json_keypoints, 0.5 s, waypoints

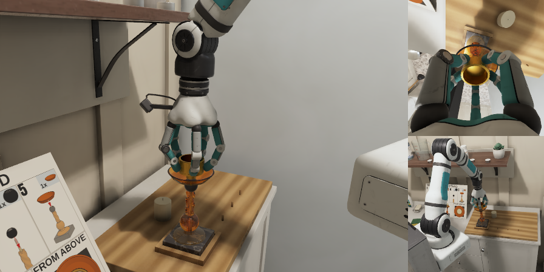R 525 185 225, 0 0 -100, -16 -99 0, 48, tips 0 -33 147, 30 -10 146, 18 25 147, -20 25 146, -31 -11 146. Camera -21 587 502, 75 -59 -30, -61 -79 4
{"arm": {"points": [524.7, 184.8, 345.1, 530.7, 218.6, 225.2, 519.6, 151.4, 225.0], "thumb": [0.0, -32.8, 146.8], "index": [29.9, -9.8, 146.0], "middle": [18.0, 25.2, 146.5], "ring": [-20.1, 25.2, 146.3], "little": [-31.5, -11.2, 146.0]}}

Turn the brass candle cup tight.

{"arm": {"points": [524.2, 185.4, 345.9, 553.4, 205.0, 225.9, 495.4, 165.5, 225.9], "thumb": [0.0, -33.8, 146.8], "index": [30.9, -9.9, 146.0], "middle": [18.1, 26.3, 146.5], "ring": [-20.6, 25.5, 146.0], "little": [-31.7, -12.0, 146.2]}}
